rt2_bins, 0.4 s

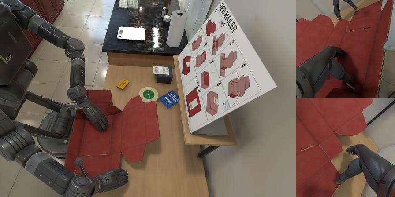R 576 -498 837, 0 0 -100, 90 44 0, 96, tips 15 -12 123, 21 106 124, 4 106 125, -12 107 122, -28 104 102. L 440 -213 815, 1 0 -100, -76 65 -1, 92, tips 16 6 124, 21 -101 126, 4 -101 124, -13 -101 122, -28 -100 105. Base. Camera 686 -585 1647, 6 56 -82, 100 1 7

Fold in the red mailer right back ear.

0 122 138 127 128 128 122 0 128 128 128 128 128 128 128 128 128 128 128 128 128 128 128 127 149 128 128 128 121 9 127 128 128 128 128 127 128 128 129 128 128 128 128 128 128 128 128 128
